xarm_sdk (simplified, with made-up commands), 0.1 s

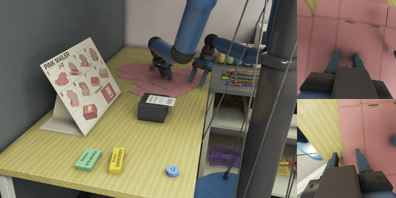R 377 -79 28, -2 38 -92, 95 28 10, 51. L 541 -13 20, 9 -46 -89, -98 -18 -1, 40. Base. Camera -668 979 617, 73 -53 -43, -57 -82 3
right.set_servo_cartesian([377.2, -78.9, 27.5, 174.0, -21.8, 108.8])
right.set_gripper_position(457)
left.set_servo_cartesian([541.0, -13.0, 19.8, -179.6, -27.7, -80.0])
left.set_gripper_position(365)
base.move(0.0, 0.0, 0.0)

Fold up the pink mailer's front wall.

right.set_servo_cartesian([386.3, -77.4, 16.8, 174.3, -21.8, 108.8])
left.set_servo_cartesian([535.8, -11.5, 2.1, -179.8, -27.0, -79.9])
left.set_gripper_position(366)
base.move(0.1, -0.1, 0.0)
